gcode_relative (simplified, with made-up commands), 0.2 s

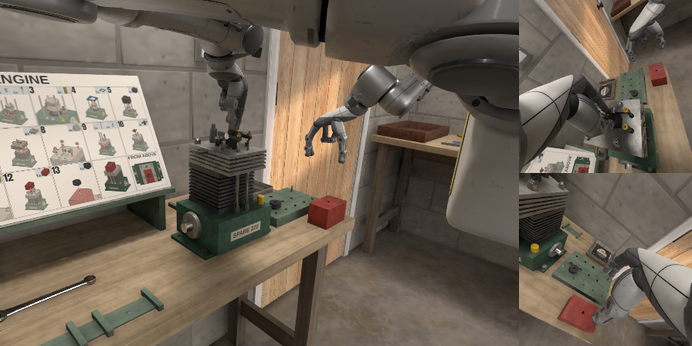R 531 -297 202, 0 1 -100, 100 -1 0, 83, tips 10 1 134, 26 101 136, 7 100 135, -11 44 71. L 614 -25 294, 0 1 -100, -51 86 1, 7, tips 16 -34 134, 17 -67 135, 7 -48 71, -11 -44 62. Base. Camera 42 512 422, 64 -71 -29, -73 -68 6

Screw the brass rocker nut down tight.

T1 G91 G1 X0.0 Y0.0 Z0.0 A0.0 B0.0 C0.0 S82.8
T2 G91 G1 X-0.2 Y-0.1 Z0.5 A-0.4 B0.2 C22.1 S7.7
T2 M100 (middle) 0.1 -0.6 3.0
T2 M100 (ring) 0.0 0.9 5.5
